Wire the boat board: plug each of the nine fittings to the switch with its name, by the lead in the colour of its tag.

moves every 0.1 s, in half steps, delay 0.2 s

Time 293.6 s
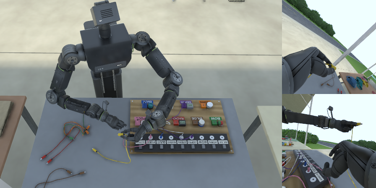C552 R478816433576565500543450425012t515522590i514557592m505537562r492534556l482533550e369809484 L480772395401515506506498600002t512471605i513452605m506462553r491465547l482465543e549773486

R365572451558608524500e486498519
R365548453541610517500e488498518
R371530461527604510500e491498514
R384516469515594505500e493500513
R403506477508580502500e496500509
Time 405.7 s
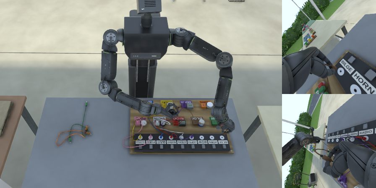C552 R558800456585490553547560435003t514527590i516548592m505537556r491535550l482534545e451800495 L634829431496600497401497514004t512474604i514454605m506462553r491464547l482465543e621746501

hold
hold
hold
hold
L498504502499500494500
L498514500500500490500
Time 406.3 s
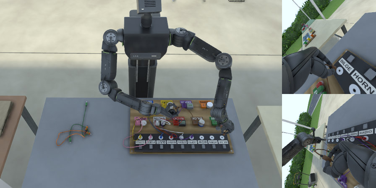C552 R558800456585490553547560435003t514527590i516548592m505537556r491535550l482534545e451801495 L634831431496600497401496514004t512474604i514454605m506462553r491464547l482465543e621747501

L498522500500500490500
L498528500500500490500
L497528504e488530489
L497524504e491528494
L499520504e493526494
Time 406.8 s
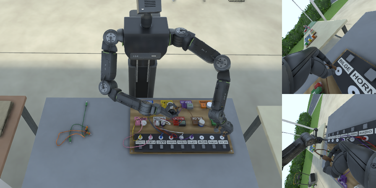C552 R558800456585490553547560435003t514527590i516548592m505537556r491535550l482534545e451801495 L634835431501600498401502514004t512474604i514454605m506462553r491464547l482465543e619749499

L499516504
Rt501504499i500497499 L500514502
L498512502
hold
hold
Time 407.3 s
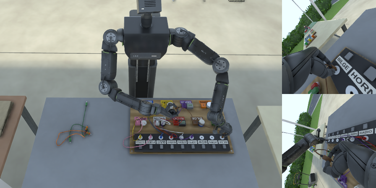C552 R558800456585490553547560435003t514527591i515548592m505537556r491535550l482534545e451800495 L634839431502600498401503514004t512474604i514454605m506462553r491464547l482465543e618753498

hold
L500498502
L498494502
L500492502501500504500
L499492504502500511500
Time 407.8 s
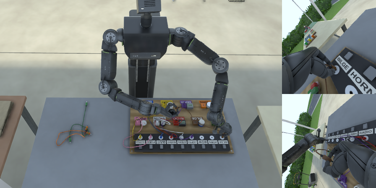C552 R558800456585490553547560435003t515527591i515548592m505537556r491535550l482534545e451800495 L634839431502600497401503514004t512474604i514454605m506462553r491464547l482465543e618753498

L499494504501500513500
L499496504501500513500
L499502504502500509500
L499506504
L499510504
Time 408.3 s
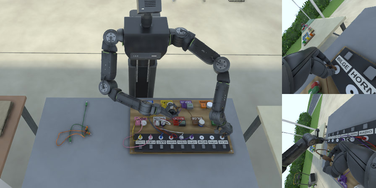C552 R558800456585490553547560435003t515527591i515548592m505537556r491535550l482534545e451800495 L634839431496600498401496514004t512474604i514454605m506462553r491464547l482465543e619753499

L498510502
hold
hold
hold
hold
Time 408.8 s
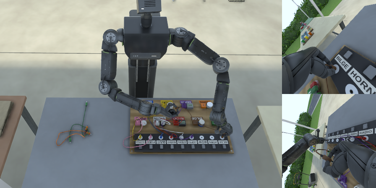C552 R558800456585490553547560435003t515527591i515548592m505537556r491535550l482534545e451800495 L634840431495600499401495514004t512474604i514454605m506462553r491464547l482465543e618754499

L499506504
L499510504
L499514504
L497516504
hold
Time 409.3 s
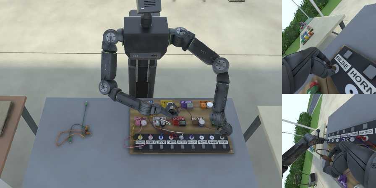C552 R558800456585490553547560435003t515527591i515548592m505537556r491535550l482534545e451800495 L634841431494600499401495514004t512474604i514454605m506462553r491464547l482465543e618754499

hold
hold
L498510502t502486496i503513495
L500512502t502485495i503514494
hold
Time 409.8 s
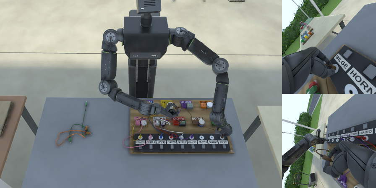C552 R558800456585490553547560435003t515527591i515548592m505537556r491535550l482534545e451800495 L635842431495600499401495514003t512474604i514454605m506462553r491464547l482465543e618755499

L498512502i500515494
hold
Li496514494
Li493510495
hold
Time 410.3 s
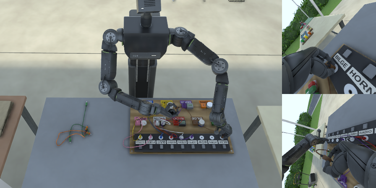C552 R558800456585490553547560435003t515527591i515548592m505537556r491535550l482534545e451800495 L634842431494600499401495514000t511472603i523458605m506462552r491464547l482465543e617755498

Li501514494
hold
hold
hold
hold
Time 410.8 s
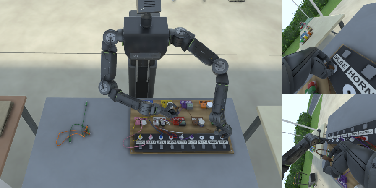C552 R558800456585490553547559435003t515527591i515548592m505537556r491535550l482534545e451800495 L634842431494600499401495514001t509473603i520457605m506462552r491464547l482465543e618755498

L501510504t504484496i496513494
L501512506t504483495i496514493
hold
Lt505483494i498516492
L502512509
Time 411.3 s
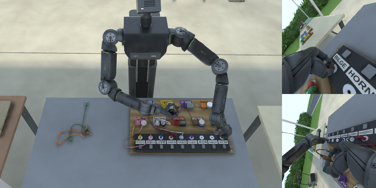C552 R558800456585490553547560435003t515527591i515548592m505537556r491535550l482534545e451800495 L634842430494600498401495514000t509472604i519457605m506462552r491464547l482465543e617755498

hold
hold
hold
hold
hold
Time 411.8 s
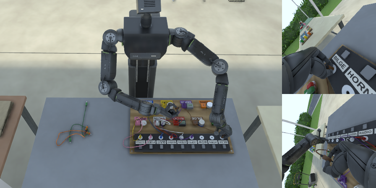C552 R558800455585490552547560435003t515527591i515548592m505537556r491535550l482534545e451800495 L634843430494600498401495514001t506472603i515457605m506462552r491464547l482465543e617755498

hold
hold
L501500513
L501492513t507485496i502514494
L501490513t507486496
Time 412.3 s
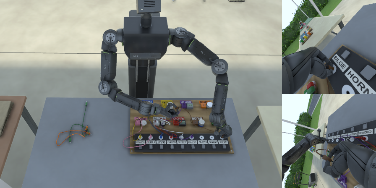C552 R558800455585490553547560435003t515527591i515548592m505537556r491535550l482534545e451800495 L634843430494600498401495514001t506473603i515456605m506462552r491464547l482465543e617755498

Li502513495
hold
Lt506486497
Li498512495
hold
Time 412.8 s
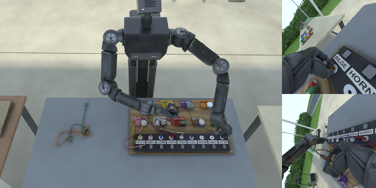C552 R558800456585490553547560435003t515527591i515548592m505537556r491535550l482534545e451800495 L634842431494600499401494514001t510473604i519456606m506462553r491464547l482465543e618755499

Li497513494
hold
hold
hold
hold
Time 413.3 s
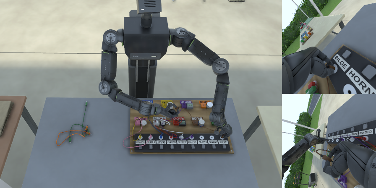C552 R558800455585490553547560435003t515527591i515548592m505537556r491535550l482534545e451800495 L634842430494600499401494514002t509473604i517455606m506462553r491464547l482465543e618755499

hold
hold
hold
hold
hold
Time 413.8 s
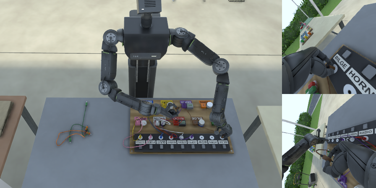C552 R558800455585490553547560435003t515527591i515548592m505537556r491535550l482534545e451800495 L634842430494600499401494514002t509473604i517455606m506462553r491464547l482465543e618755499

hold
hold
hold
hold
hold
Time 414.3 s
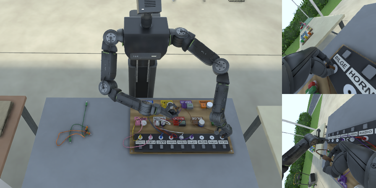C552 R558800455585490553547560435003t515527591i515548592m505537556r491535550l482534545e451800495 L634842430494600499401494514002t509473604i517455606m506462553r491464547l482465543e618755499

hold
hold
hold
hold
Lt504492498i499508497m500501503r500500501l501501502
Lt503501499i498496499m500502506r500501503
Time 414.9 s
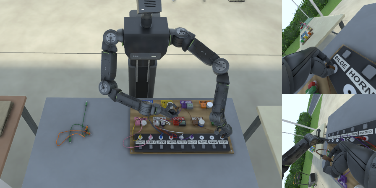C552 R558800455585490553547560435003t515527591i515548592m505537556r491535550l482534545e451800495 L634842430494600499401494514002t509473604i517455606m506462553r491464547l482465543e618755499

Lt503507500i497488500m500503508r500502507l501502506
Lt503507500i498486499m500501507r500501505l500501504
Lt502507500i498488499m500499507
Lt500503500i498495499r500500502l500500501
Lm499499502l500500501
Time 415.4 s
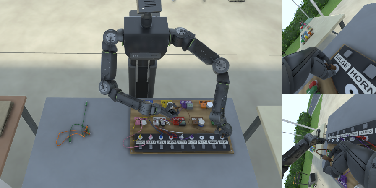C552 R558800456584490553547560435003t515527591i515548592m505537556r491535550l482534545e451800495 L635841431494600499401495514012t513479604i514443605m506464561r491466553l482467548e618754499

L498496502i499501500r500500502
L497486504t500499500l500500501
L495470503m500500499r500500501
L487442505
L474416507499506504500l501500501e524450521
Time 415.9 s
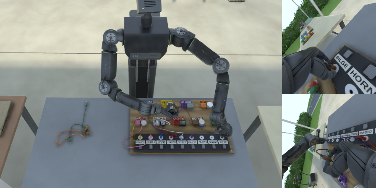C552 R558800456585490553547560435003t515527591i515548592m505537556r491535550l482534545e451800495 L634841431495600499401495514016t513480604i512441605m505463564r491466555l482467549e618754499

L455392511497524514500
L436380515494546527500
L421382518494564538500
L414390521493576542500
L408402520493582542500
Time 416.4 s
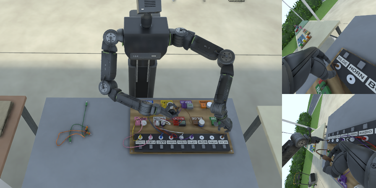C552 R558800455584490553547560435003t515527591i515548592m505537556r491535550l482534545e451800495 L627823432486599499405487528015t513480604i512441605m505463563r491466555l482467550e625745506

L406412519493584542500
L404420519494586540500
L402428520492586537500e511488527
L400432520491586535500
L398438519489588532500
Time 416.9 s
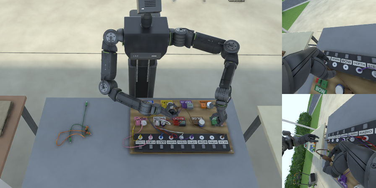C552 R558800456585490553547560435003t515527591i515548592m505537556r491535550l482534545e451800495 L609806436462592510439467572015t513480604i512441605m505463563r491466555l482467550e632741520

L397442521489588532500
L397448521488588530500
L397452523484588529500
L397458523481586531500
L397462525479586532500
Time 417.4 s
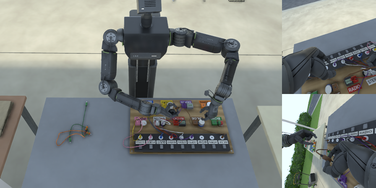C552 R558800456585490553547560435003t515527591i515548592m505537556r491535550l482534545e451800495 L589794440455585529497466594015t513480604i512441605m505463563r491466555l482467550e633740521

L398470528477584532500
L404478529475578532500
L413488527475570532500e480520461
L431498526478558528500e482518468
L448506522483542523500
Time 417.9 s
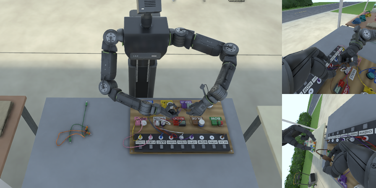C552 R558800456585490553547560435003t515527591i515548592m505537556r491535550l482534545e451800495 L570788445459581541554485583015t513480604i512441605m505463563r491466555l482467550e630742515

L468510518491526514500
L481508512
hold
L493502505
hold
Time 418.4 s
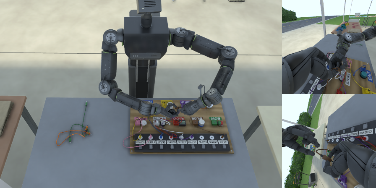C552 R558800456585490553547560435003t515527591i515548592m505537556r491535550l482534545e451800495 L562789448460580544573499569015t513480604i512441605m505463563r491466555l482467550e628745511

Rt500503498
hold
hold
hold
hold
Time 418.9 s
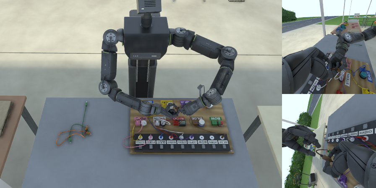C552 R558800456585490553547560435003t515527590i515548592m505537556r491535550l482534545e451800495 L562790449460580544573499568015t513480604i512441605m505463563r491466555l482467550e628745511

hold
L495504505498500498500
L492508509
L487516514498502498500
L485520515498502498500
L484524517
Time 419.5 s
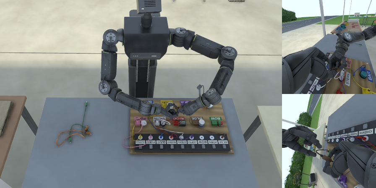C552 R558800456585490553547560435003t515527590i515548592m505537556r491535550l482534545e451800495 L561790449460581544573499568015t513480604i512441605m505463563r491466555l482467550e628746511

L484524517498500498500
L487522516
L487518514
L492512511
L494508507
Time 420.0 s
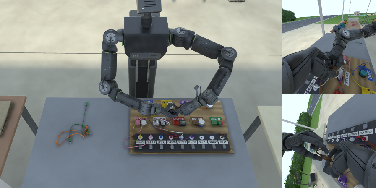C552 R558800456585490553547560435003t515527590i515548592m505537556r491535550l482534545e451800495 L558795452461582543573499568015t513480604i512441605m505463563r491466555l482467550e628747512

hold
hold
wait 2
L497498504t500496500i500503500
hold
Lt500496500i501504500
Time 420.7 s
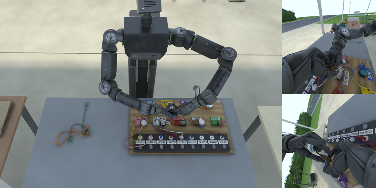C552 R558800456585490553547560435003t515527590i515548592m505537556r491535550l482534545e451800495 L558797453461582543573499568015t513480604i512441605m505463563r491466555l482467550e628748512

L497498504t500496500i500504500
hold
Lt500497500i500503500
Lt499496500i500504500
hold
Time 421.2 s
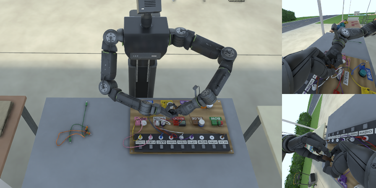C552 R558800456585490553547560435003t515527590i515548592m505537556r491535550l482534545e451800495 L558797453462582543573499568007t513474604i513446605m505463563r491466555l482467550e628748512

Lt500501500i501504500
Li500504500
Li500504500
Lt500495499i500502499
Lt501490498i501506498m500500498r500500498l500500499
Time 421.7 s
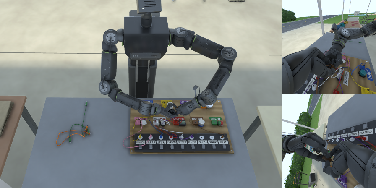C552 R558800456585490553547560435003t515527590i515548592m505537556r491535550l482534545e451800495 L558797453461582543573499568005t513474605i513450605m505463563r491466555l482467550e628748512

Lt501486496i502510496m500500497l500500498
Lt501487496r500500497
Rt499503499i501496497 Lm500500497l501500498
Lt501488496m500500497r500500498l501500498
Lr500500498
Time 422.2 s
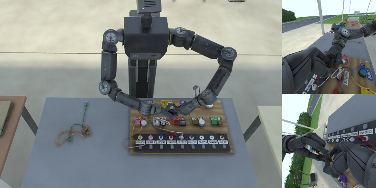C552 R558800456585490553547560435003t515527590i515548592m505537556r491535550l482534545e451800495 L558797453462582543573499568002t513471604i514451605m505463560r491466553l482467548e628748512

Rt500502500i500497499 Lm500500497r500500498l500500498
Rt500501500i500499500
Rt500499500i500501500 Lm500500497r500500498l500500498
Rt500499500i500501500
Rt500498500i500502500
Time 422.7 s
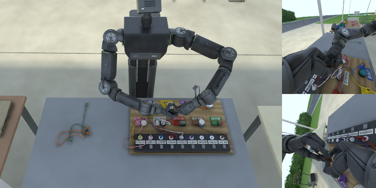C552 R558800456585490553547560435004t514526591i515548592m505537556r491535550l482534545e451800495 L558797453462582543573499568002t513471604i514451605m505463556r492466551l482467545e628748512

Rt500497500i500502500 Lm500500498r500499498l500499499
Rt500494501i499507500m500500501r500500501l500500501
Rt500496500i499507500m500499504r500499502l500499502
Rt500499500r500498503l500498502
Rm500500504r500498503l501499502
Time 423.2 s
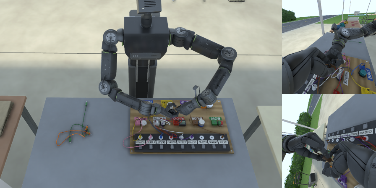C552 R558800456585490553547560435011t514521591i515553592m505537556r491535550l482534546e451800495 L558797453461582543573499568002t513471604i514451605m505463554r492465548l482466544e628748512

R496498501m500500503l501499502
R490498498r500500502 L500494500
R481500494m500500502 L503488496
R462506486l500500501 L515472489498502498500
R439514481500502500500r500501501 L532460484495506495500
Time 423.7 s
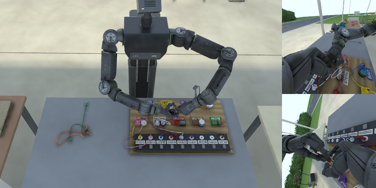C552 R558800455585490553547560435013t514521591i514557592m505537562r491533554l482532549e451800495 L558797453461582543573499568002t513471604i514451605m505463553r492465548l482466544e628748512

R402524488500514502500l500501501 L570468490480518488500
R371532502497526505500 L605488504466532478500
R346538521494538509500r500500501 L626528522453542472500e528496553
R335540537494544511500 L629566539447546469500e530502561
R330540548491546514500 L617606547447546470500
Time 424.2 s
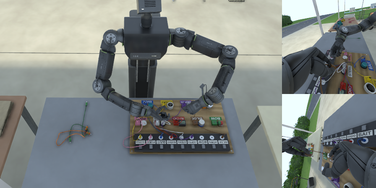C552 R545804452588492547542560432013t514522591i514557592m505537562r491534555l482533550e441802499 L567792450469587539578500562002t513471604i514451605m505463553r492465548l482466544e630746514

R329540556490546516500 L603632546450542473500
R330538558491546523500 L578646539458534477500
R334538561491546525500 L557648532467528483500
R335536564492544529500 L534628523476520487500
R339536566491544531500 L517602518
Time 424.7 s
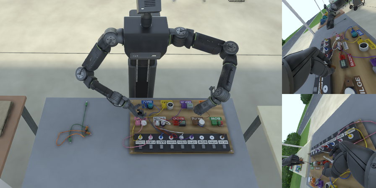C552 R509813459599506515509558419013t514522591i514557592m505537562r492533556l482533550e411800521 L592815458496599510593501536002t513471604i514451605m505463553r492465548l482466544e635749526

R340536569493544535500 L504568511
R340538569494544540500 L500542508496502497500
R342538569495544542500
R342540571498546547500
R344542571502548549500 L498502502498500500500
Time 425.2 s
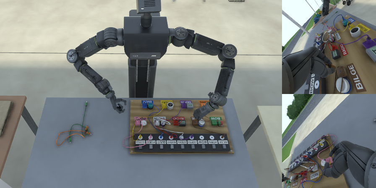C552 R477822470595528484471552420013t514522591i514557592m505537562r492533556l482533550e394788550 L595832460500600502596499529002t513471604i514451605m505463553r492465548l482466544e634754526

R342544573505552552500
R342546573509554555500
R343548575512558558500
R347552578516562559500e599514615
R351556577520564559500e607530592
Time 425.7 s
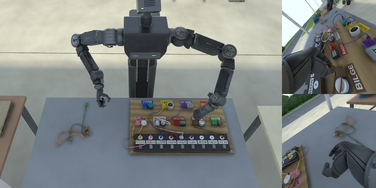C552 R446831482571556458433537436013t514522591i514557592m505537562r492533556l482533550e397781579 L595833460501600501596499529002t513471604i514451605m505463553r492465548l482466544e634754526

R366556574523566558500e611544566
R385556570523564554500e610558541
R416550558520556543500e595558522
R445544546516544532500
R469532530510530520500
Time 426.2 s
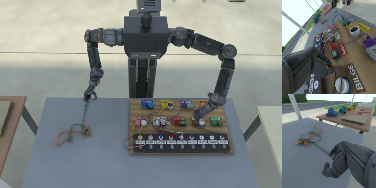C552 R418842495524581447404511473013t514522591i514557592m505537562r492533556l482533550e416786597 L595833460501600501596499529002t513471604i514451605m505463553r492465548l482466544e634754526

R484522519 L500498502
R494514511
hold
hold
hold
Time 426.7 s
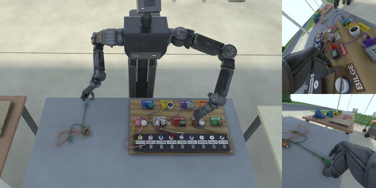C552 R412847500506586449401500489013t514522591i514557592m505537562r492533556l482533550e427792598 L595833460501600501596499529002t513471604i514451605m505463553r492465548l482466544e634754526

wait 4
R500500500 L500500500
hold
hold
hold
R490510500500506500500 L502508502499500504500
R482518498500512500500 L502516502496500507500
R478530497500514500500 L504526503496500509500
R478536497502512500500 L502530502
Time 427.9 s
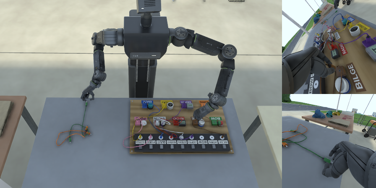C552 R412848500505586449401500490013t514522591i514557592m505537562r492533556l482533550e427793598 L595833460500600501596500529002t513471604i514451605m505463553r492465548l482466544e634754526

R484538499 L502530502e495508493
R488534499 L500526502500500502500e494506489
R494528501 L500522502
R496522501 L500518502
R498516502 L500516502
